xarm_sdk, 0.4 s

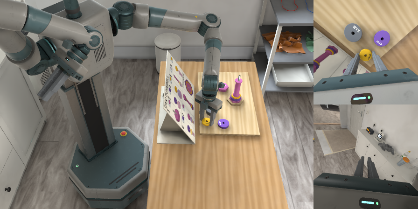R 360 -323 535, -3 -85 -52, -99 -6 16, 14. L 569 332 44, 0 0 -100, 99 10 0, 49. Base. Camera 1234 -529 1290, -54 44 -72, 67 74 -5
right.set_servo_cartesian([360.4, -323.0, 535.0, 162.9, -57.2, -72.0])
right.set_gripper_position(91)
left.set_servo_cartesian([569.2, 331.9, 44.3, 179.8, 0.2, 95.9])
left.set_gripper_position(326)
base.move(0.0, 0.0, 0.0)

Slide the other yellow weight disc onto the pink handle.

right.set_servo_cartesian([359.5, -323.3, 535.2, 162.9, -57.2, -71.9])
left.set_servo_cartesian([568.1, 364.0, 140.9, 180.0, 0.2, 103.8])
left.set_gripper_position(261)
base.move(0.0, -0.1, 0.0)
